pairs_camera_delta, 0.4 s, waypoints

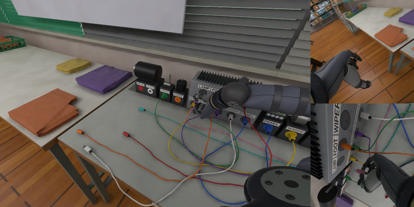R 174 -8 626, -55 -28 78, 33 79 52, 3, tips 17 34 107, 18 57 109, 7 45 62, -10 43 55, -22 42 50. L -522 140 163, 16 64 75, 78 39 -49, 51, tips 15 -2 124, 15 -92 125, 6 -43 74, -10 -40 66, -21 -39 59. Base. Head -31 38. Camera 1302, 0 -79 -61

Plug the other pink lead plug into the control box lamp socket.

R: position x=+23 y=-20 z=+21 rotation rx=-2.3 ry=+1.0 rz=+9.9 grip=-3 thumb thumb_x=+2 thumb_y=+11 thumb_z=-5 index index_x=+2 index_y=-11 index_z=-6 middle middle_x=+0 middle_y=-1 middle_z=+0 ring ring_x=+0 ring_y=+0 ring_z=+0 little little_x=+0 little_y=+0 little_z=+0 | L: position x=+0 y=+0 z=+0 grip=+1 thumb thumb_x=+1 thumb_y=+0 thumb_z=+0 index index_x=+0 index_y=+0 index_z=+0 middle middle_x=+0 middle_y=+0 middle_z=+0 ring ring_x=+0 ring_y=+0 ring_z=-1 little little_x=+0 little_y=+0 little_z=+0 | base forward=+0 left=+0 turn_left=+0.0
